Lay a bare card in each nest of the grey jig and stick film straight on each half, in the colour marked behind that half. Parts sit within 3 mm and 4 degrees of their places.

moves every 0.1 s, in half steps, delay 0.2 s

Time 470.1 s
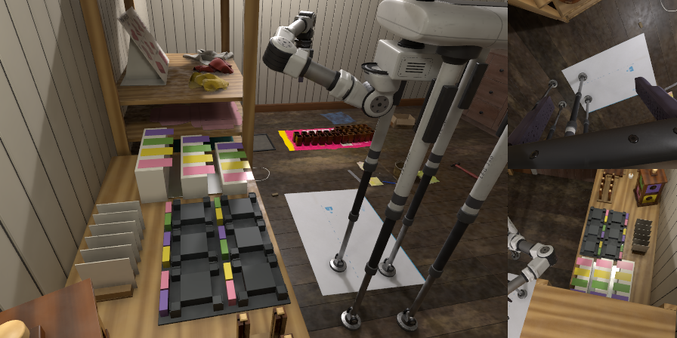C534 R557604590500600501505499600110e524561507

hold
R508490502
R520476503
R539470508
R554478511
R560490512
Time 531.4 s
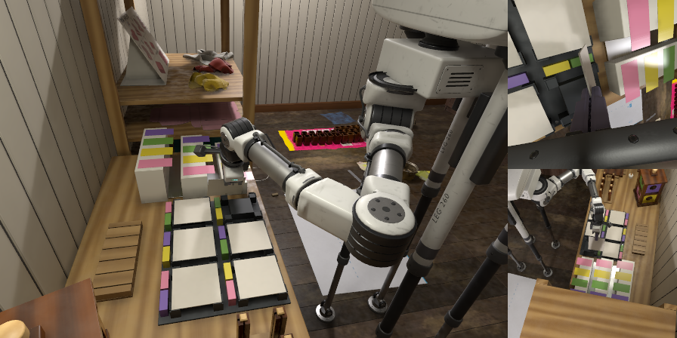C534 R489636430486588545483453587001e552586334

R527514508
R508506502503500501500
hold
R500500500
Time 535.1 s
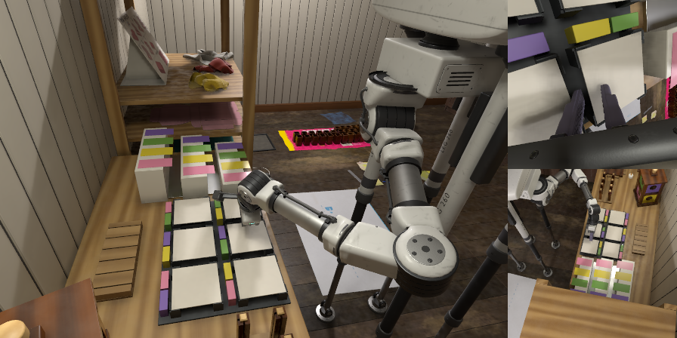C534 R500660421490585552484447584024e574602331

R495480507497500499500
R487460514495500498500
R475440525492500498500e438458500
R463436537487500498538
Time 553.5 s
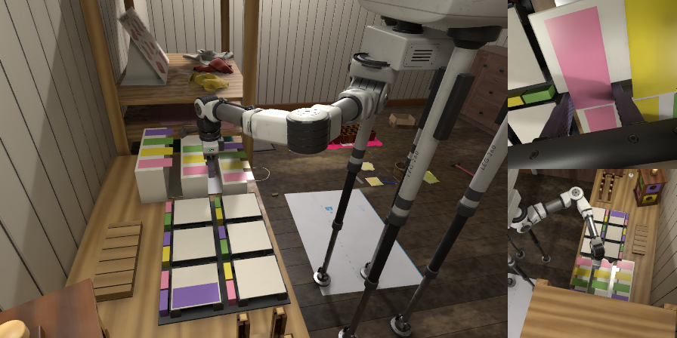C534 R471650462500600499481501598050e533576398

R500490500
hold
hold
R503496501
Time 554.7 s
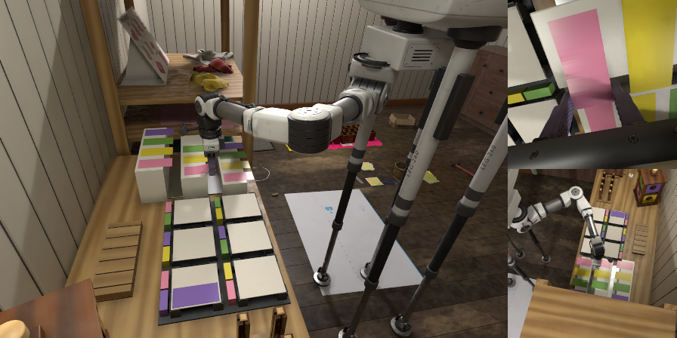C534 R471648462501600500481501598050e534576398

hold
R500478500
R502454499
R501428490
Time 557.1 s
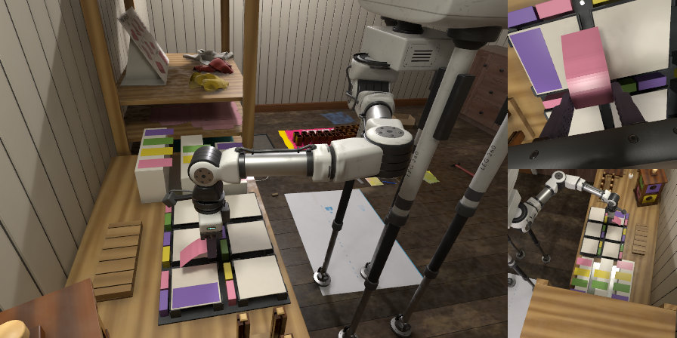C534 R481648373501600500481500598050e571579380

R501506490
hold
hold
R496524500e497506502
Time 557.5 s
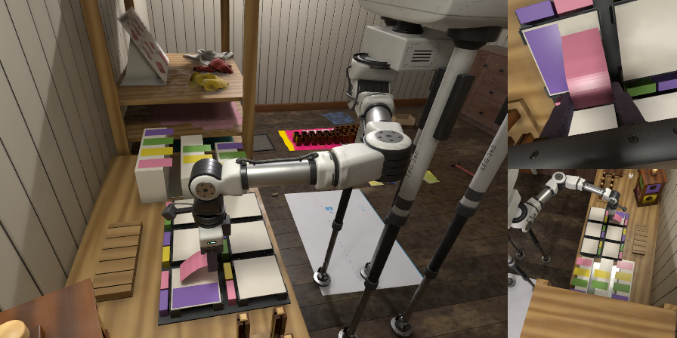C534 R482649369501600500481500598050e571580380

R495546498500502500500e495518503
R496558500e490526503
R499550498e492526502
R499532498
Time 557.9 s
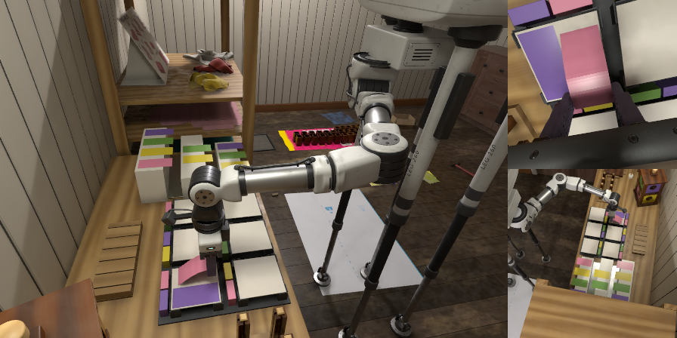C534 R481657369501600500482500598050e569583381

R500516500500500500512
hold
hold
hold
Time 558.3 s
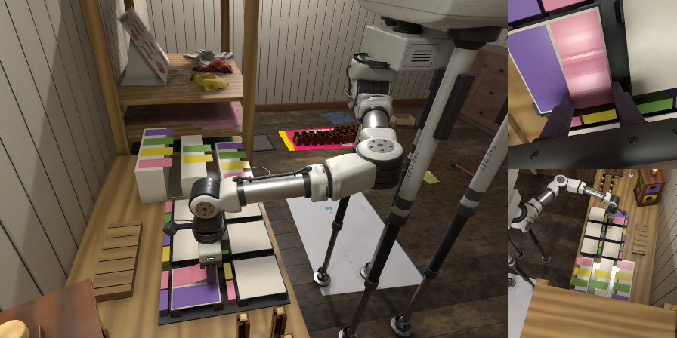C534 R481661369501600500482500598060e569585381

hold
R502492495498500501500
R503484489
R509484475493498499500
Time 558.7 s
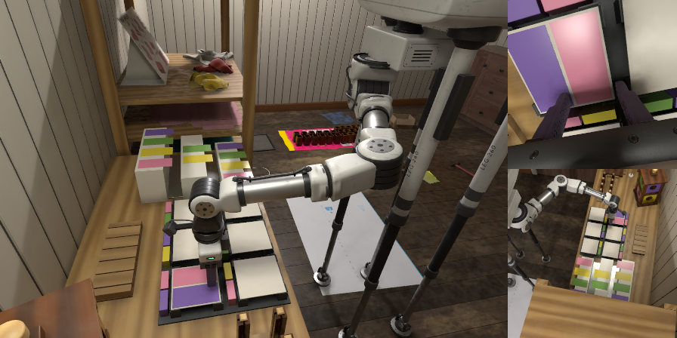C534 R481661369501600500482500598062e569585381

R512492464492500498500
R512502461492500498500
R508508470493500499500
R505514484
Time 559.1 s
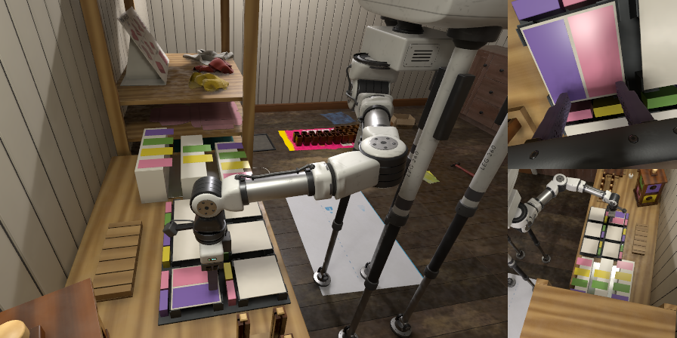C534 R483659363501600495482505598062e570584381

R499516494497500499500
R485512494e482500505
R467504494e462498510
R440506488e439504518
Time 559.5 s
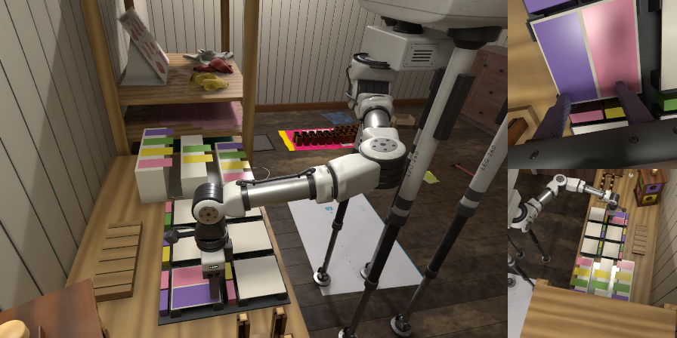C534 R483661361502600493482507598062e569584381

R424506488e423510527
R419506486e411512534
R423506486e419510539
R448504490
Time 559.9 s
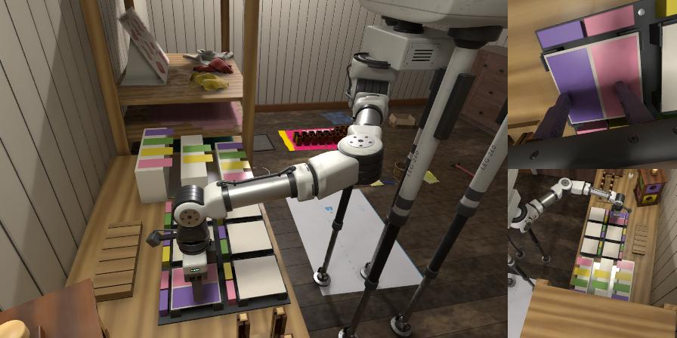C534 R473661358502600494482507598062e559585384

hold
hold
hold
R498482508
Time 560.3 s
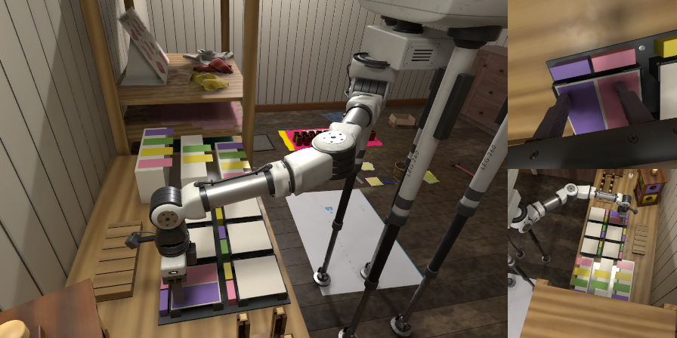C534 R464661357503600494482506598062e547586389

R498458522
R501438547501500502500
R504438573e532460484
R505452598e524466486
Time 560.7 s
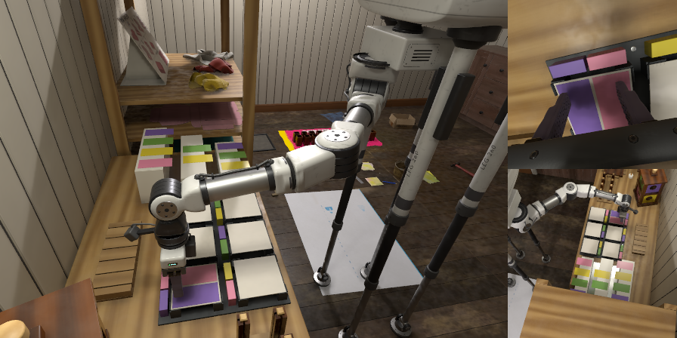C534 R464654361502600493482507598062e550583388

R503468611502498499500e519476489
R505484619e511488496
R503486620504500500500e502490499
R504490622e497490502
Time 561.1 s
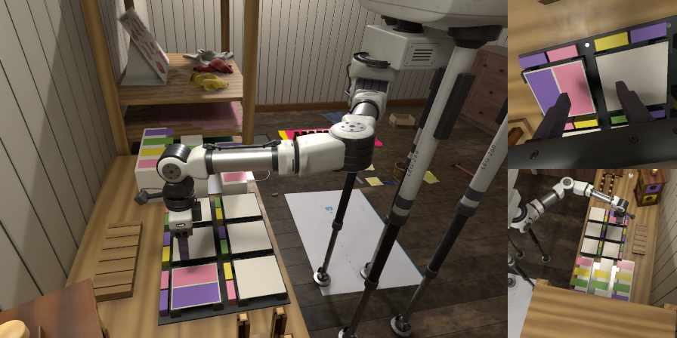C534 R465647379501600494481506598062e554578386

R502492623504500500500e491492505
R504496622e482496508
R504496622e476500511
R503494620503500501500e473498513
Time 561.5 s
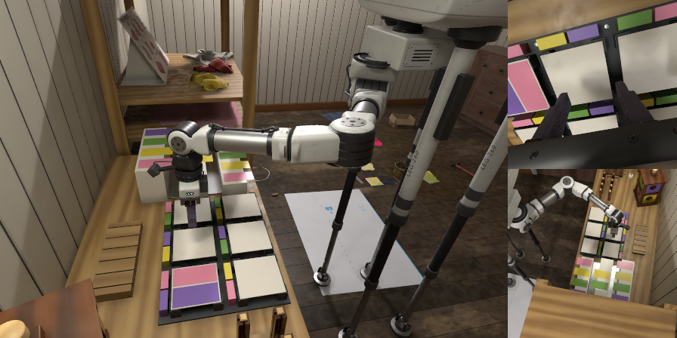C534 R466645403501600496481505598062e553576386

R504498622504500500500e466502517
R503496620504500500500e462500522
R502496623e456502524
R504498622503500501500e452500529
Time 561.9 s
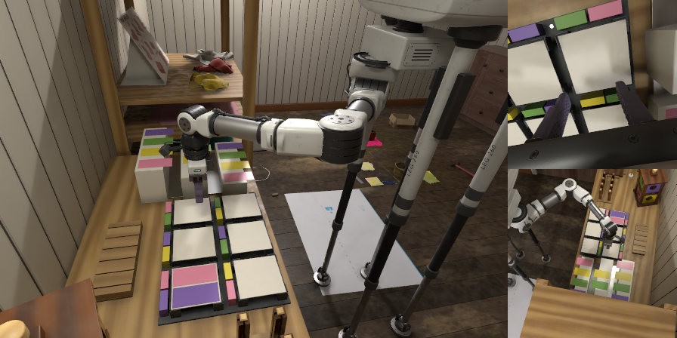C534 R466644430501600497481503598062e546575390

R501492621
R505500619503500501500
R503496620e444506543
R504498617504500500500e442500548
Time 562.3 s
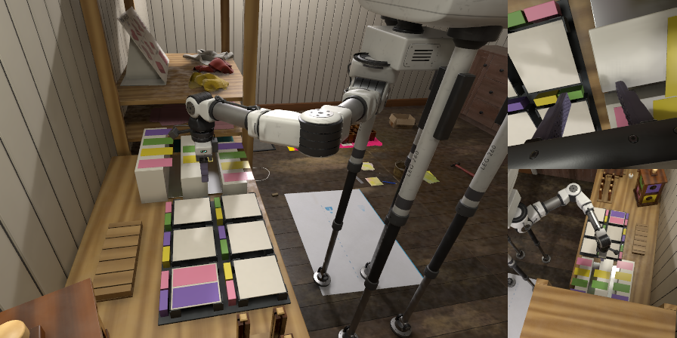C534 R467643451500600498481502598062e539575394

R502500609
R502504589
R502506565
R501504534
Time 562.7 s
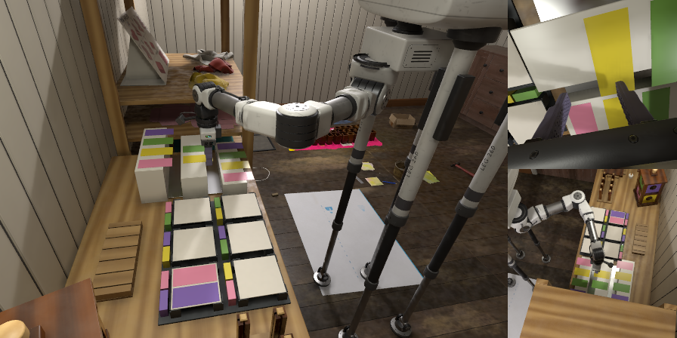C534 R468643476500600500481500598062e525576406

hold
R500500500
hold
hold
R500514500
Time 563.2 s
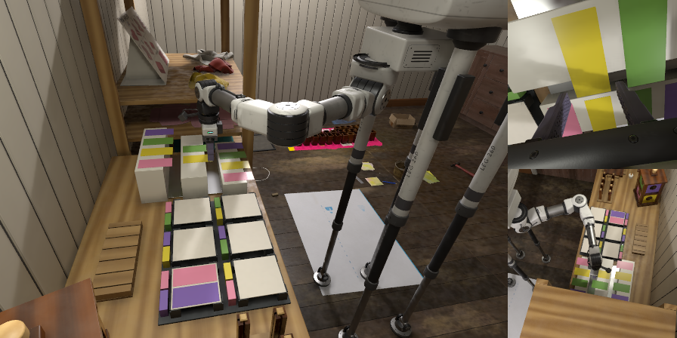C534 R468644480500600500481500598062e523577408

R497528499
R496534500
R493526499500502500500
R496516500e496500505
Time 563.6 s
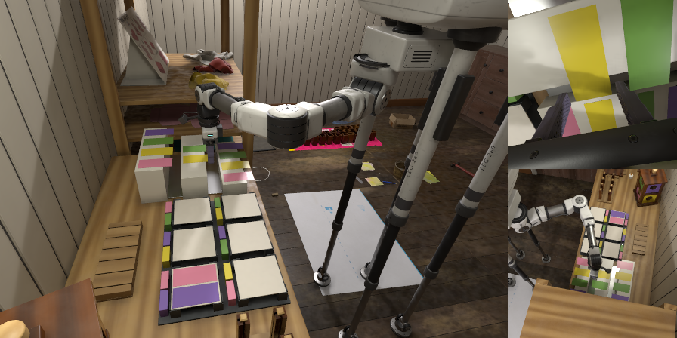C534 R467648480500600500481500598062e523580408

Re500496500
R500500500
R500498500500500500484
hold
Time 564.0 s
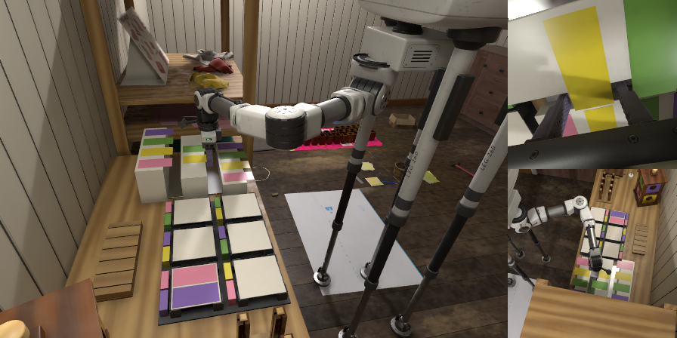C534 R467650480500600500482500598062e522580409

R500500500
hold
hold
hold
hold
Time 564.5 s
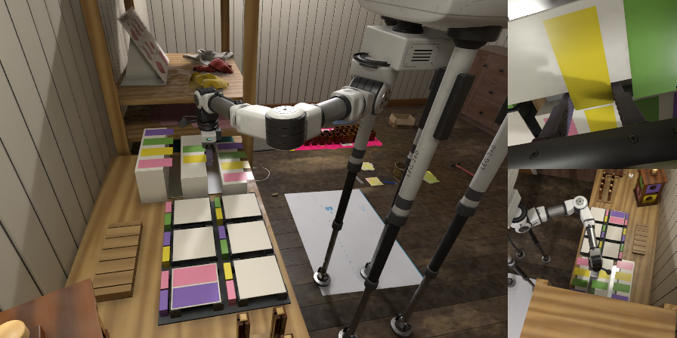C534 R467650480500600500482500598050e522580409

R500494500500500500495
R500488500
R500488500
R500490500
hold
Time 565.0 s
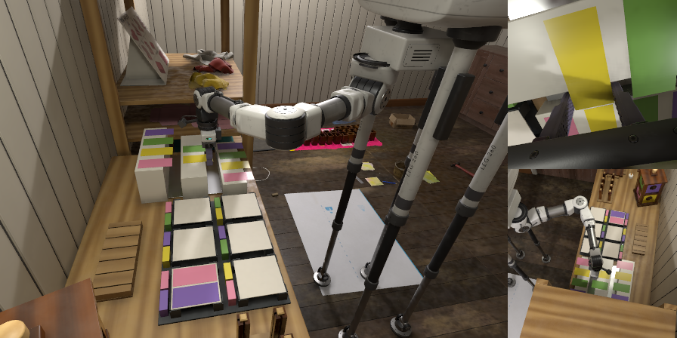C534 R467649480501600500482500598050e522580409

hold
R503496501
hold
R505496502
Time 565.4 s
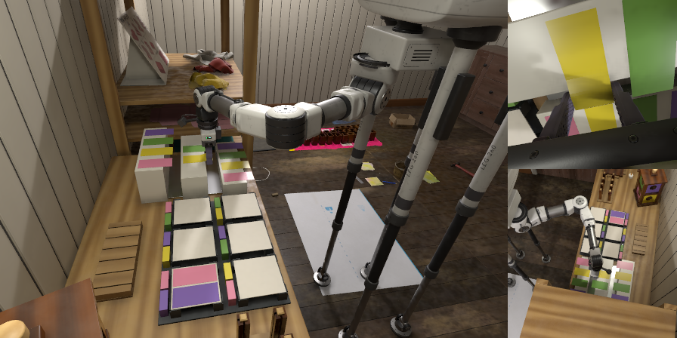C534 R467648480500600500481500598050e522579409

hold
R505500502
R502500499
hold
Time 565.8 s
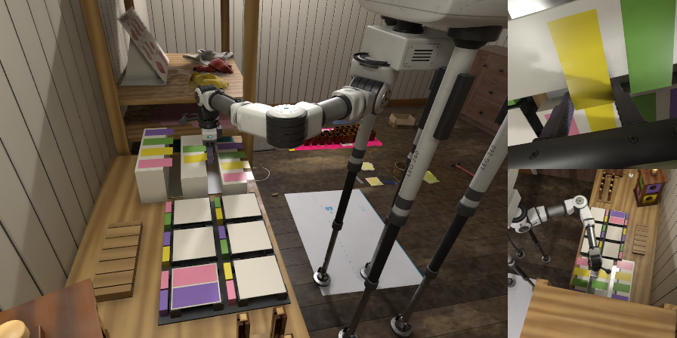C534 R468648480500600500482500598050e522579409

R502500499
hold
hold
R500478500
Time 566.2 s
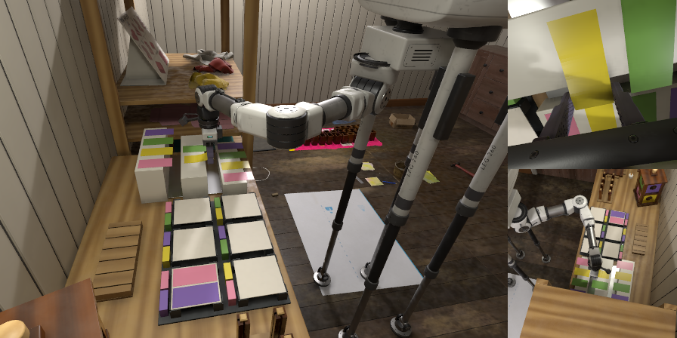C534 R468648480500600500482500598050e523579408

R502454499
R504428491e508460493
R504422475e518456483
R506440442e536466466
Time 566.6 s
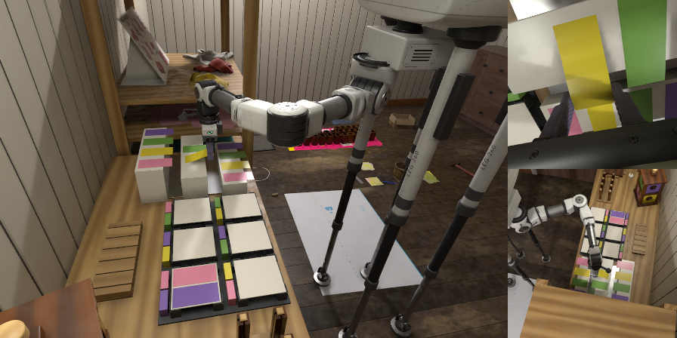C534 R468642480500600500482500598050e523577408

R508470413e554488449
R511496393e564500443
R512506390e565504448
R512514390e565506452
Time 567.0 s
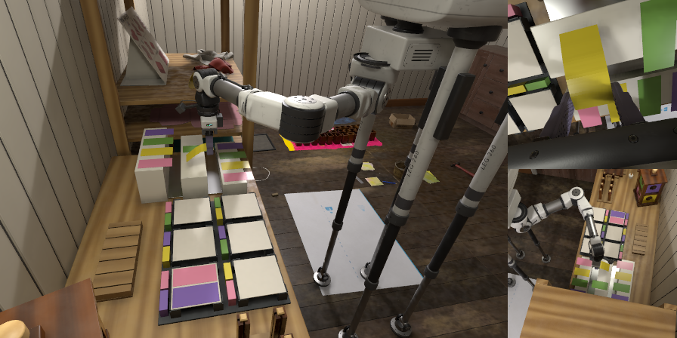C534 R469632467500600500482500598050e529571402

R512518390e563508458
R512522390e564510462
R512522390e561510466
R511522393
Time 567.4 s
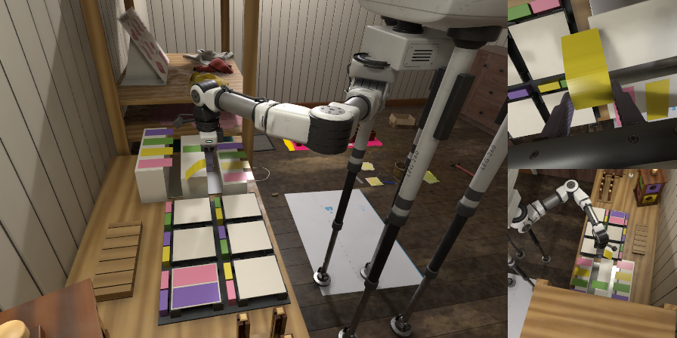C534 R472635445500600500482500598050e543572392

R511520393
R513526392e552512478
R512524390e551506481
R510524391
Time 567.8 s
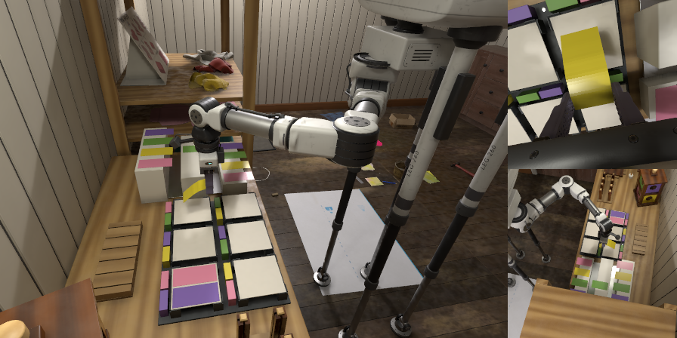C534 R474640421500600501482500598050e557576385

R511524393
R509524398498500501500
R511528409e526510493
R507526427
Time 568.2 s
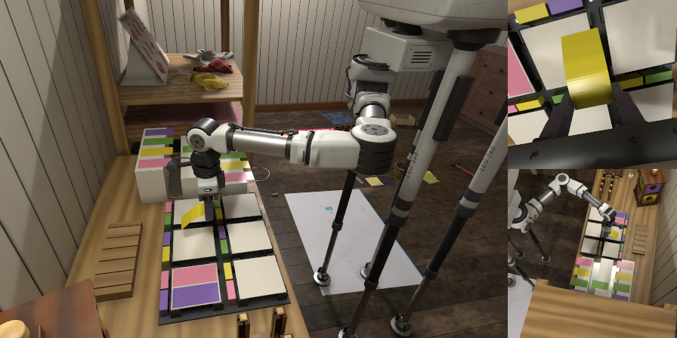C534 R476644402500600501482499598050e563578382

R505522447
R503514473
R501506490
hold
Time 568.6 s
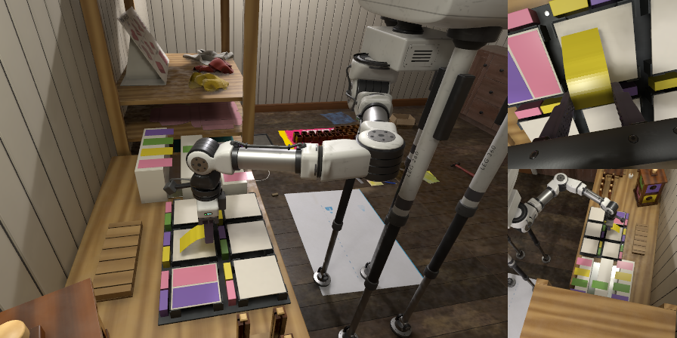C534 R477649389500600500482500598050e567580381

hold
hold
R500522500
R500544500501500497500
R499556498
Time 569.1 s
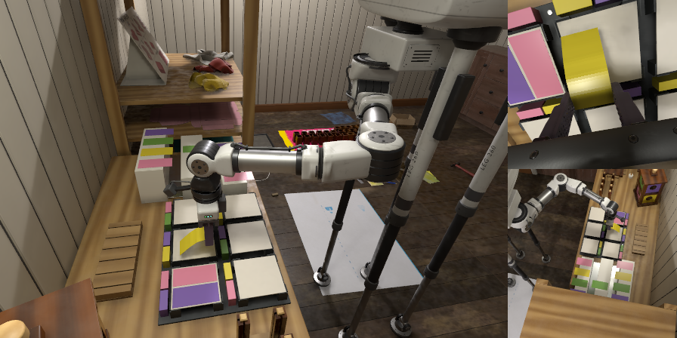C534 R477650389500600500482500598050e567581381

R497548499e493522504
R500532500e497510502
R500516500500500500512
hold
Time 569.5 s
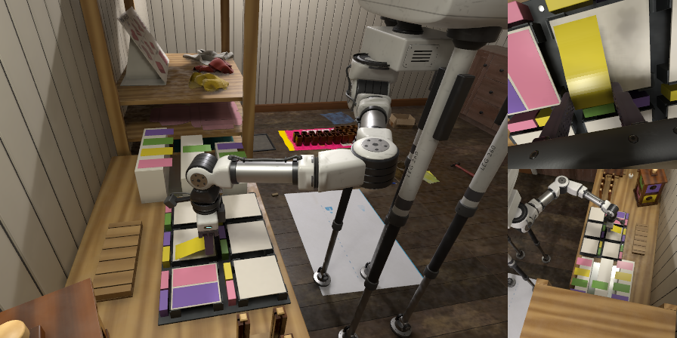C534 R477660388501600501482500598050e566586382

hold
R500500500
hold
hold
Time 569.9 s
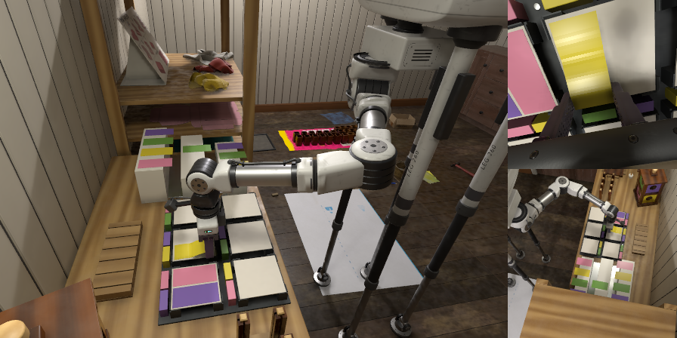C534 R477661388502600501482500598062e566586382

R501498502
R498492505
R498484513503498501500
R496484525505498502500
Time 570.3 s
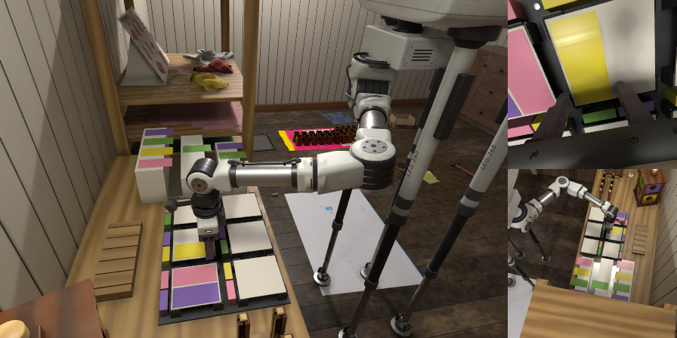C534 R477660389501600501482500598062e566586382

R495492537508500502500
R496504539508500502500
R497510531507500501500
R498514517
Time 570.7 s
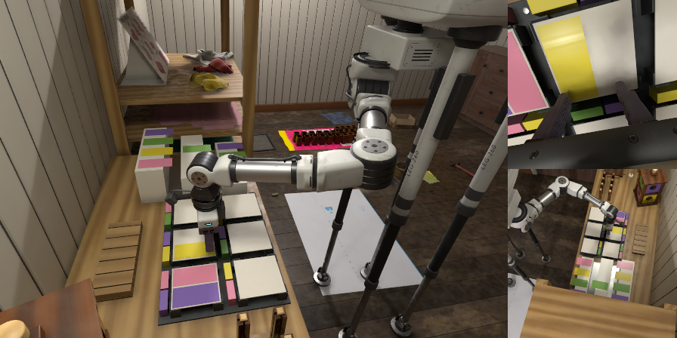C534 R476659395500600505481495598062e566587382

R495514507503500501500
R483512498
R467506494e466498510
R444506490
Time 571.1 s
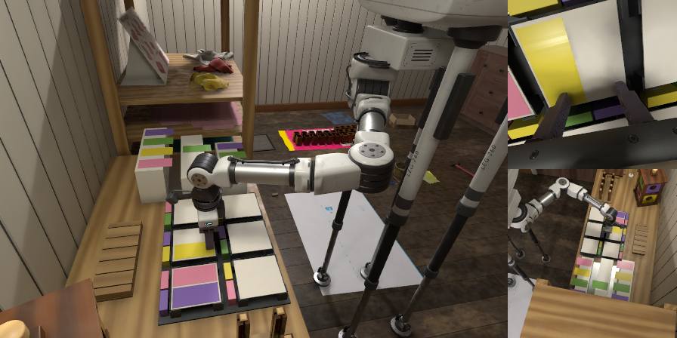C534 R476661397500600507481493598062e565589383

R426506487
R420506485
R423506486
R449506492
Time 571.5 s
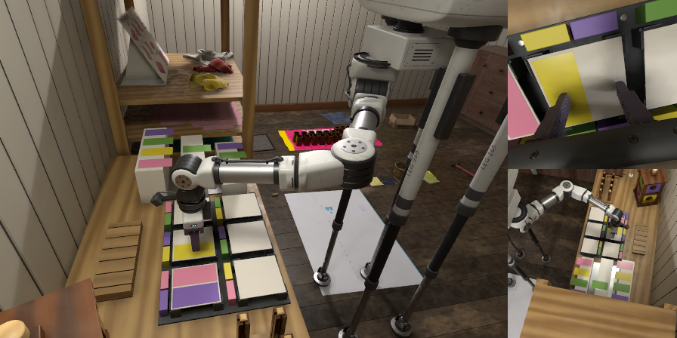C534 R464661395500600507481493598062e553589387

R476506498
hold
hold
hold
